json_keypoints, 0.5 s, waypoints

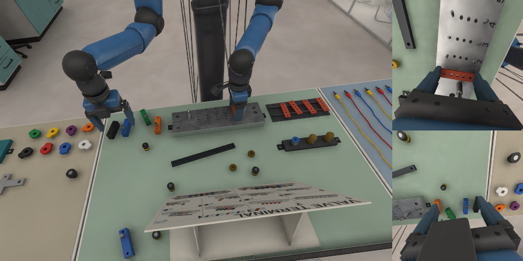R 450 -452 162, 0 0 -100, 0 -100 0, 94. L 405 -20 59, 0 0 -100, -100 8 0, 75. Base. Camera 913 -233 659, -60 5 -80, 19 98 -7
{"right": {"points": [450.2, -452.4, 281.6, 450.2, -395.4, 161.7, 450.2, -509.4, 161.6]}, "left": {"points": [404.2, -20.7, 178.6, 357.1, -16.6, 58.4, 452.1, -24.3, 58.7]}, "base": [0.0, 0.0, 0.000]}

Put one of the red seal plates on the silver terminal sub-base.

{"right": {"points": [450.3, -452.3, 281.5, 450.3, -395.3, 161.5, 450.2, -509.3, 161.6]}, "left": {"points": [404.2, -20.8, 166.6, 362.8, -16.7, 46.5, 446.5, -24.1, 46.7]}, "base": [0.0, -0.1, 0.000]}
